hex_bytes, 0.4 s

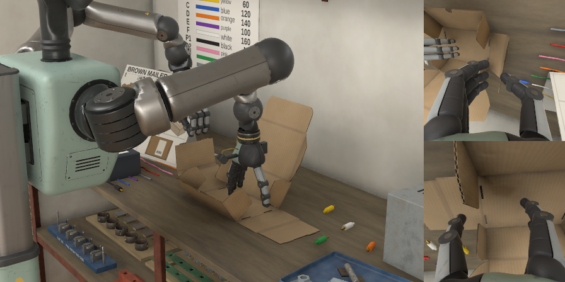R 96 681 1726, 3 100 3, -58 -1 81, 120, tips 0 -64 148, 23 55 152, 0 73 147, -23 74 147. L -58 570 1947, 19 95 -26, -57 32 76, 20, tips 0 20 145, 23 -18 147, 0 -18 147, -23 -18 147. Base. Camera 1591, 0 30 96, 100 1 0

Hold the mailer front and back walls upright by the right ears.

7F57E9582649990A0900080078F7E28008DC7C280080E7FF8008008007F3A6877AA2B7916F4D71800800800800800800800800800800800800800800800
